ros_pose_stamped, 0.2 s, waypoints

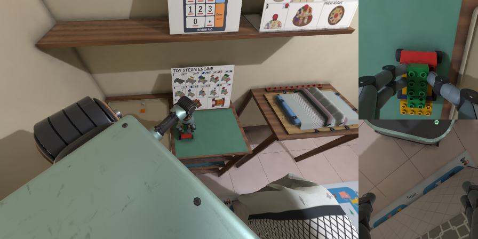R 103 -331 593, 0 0 -100, 97 26 0, 126, tips 0 -75 146, 12 74 147, -12 74 147. L 419 298 882, 3 -2 -100, -76 65 -3, 25, tips 0 20 144, 12 -22 146, -12 -22 146. Base. Head 44 56. Camera 102 49 1590, 40 39 -83, 69 -72 0
right_pose: {position: {x: 0.1031, y: -0.3310, z: 0.5925}, orientation: {x: 0.610, y: 0.793, z: -0.001, w: 0.002}}
right_gripper: {position: 0.1261}
right_thumb: {thumb_x: 0.0000, thumb_y: -0.0750, thumb_z: 0.1456}
right_index: {index_x: 0.0115, index_y: 0.0737, index_z: 0.1467}
right_middle: {middle_x: -0.0115, middle_y: 0.0737, middle_z: 0.1467}
left_pose: {position: {x: 0.4194, y: 0.2978, z: 0.8816}, orientation: {x: -0.416, y: 0.909, z: -0.014, w: 0.008}}
left_gripper: {position: 0.0253}
left_thumb: {thumb_x: 0.0000, thumb_y: 0.0204, thumb_z: 0.1445}
left_index: {index_x: 0.0115, index_y: -0.0221, index_z: 0.1462}
left_middle: {middle_x: -0.0115, middle_y: -0.0219, middle_z: 0.1464}
base: {forward: 0.0000, left: 0.0000, turn_left: 0.000}
head: {pan: 0.766, tilt: 0.975}

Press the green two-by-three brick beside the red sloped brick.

right_pose: {position: {x: 0.1033, y: -0.3311, z: 0.5924}, orientation: {x: 0.610, y: 0.793, z: -0.001, w: 0.002}}
right_thumb: {thumb_x: 0.0000, thumb_y: -0.0749, thumb_z: 0.1456}
right_index: {index_x: 0.0115, index_y: 0.0736, index_z: 0.1468}
right_middle: {middle_x: -0.0115, middle_y: 0.0736, middle_z: 0.1468}
left_pose: {position: {x: 0.4202, y: 0.2978, z: 0.8787}, orientation: {x: -0.416, y: 0.909, z: -0.014, w: 0.008}}
left_gripper: {position: 0.0108}
left_thumb: {thumb_x: 0.0000, thumb_y: -0.0049, thumb_z: 0.1325}
left_index: {index_x: 0.0115, index_y: -0.0002, index_z: 0.1382}
left_middle: {middle_x: -0.0115, middle_y: 0.0000, middle_z: 0.1384}
head: {pan: 0.764, tilt: 0.975}
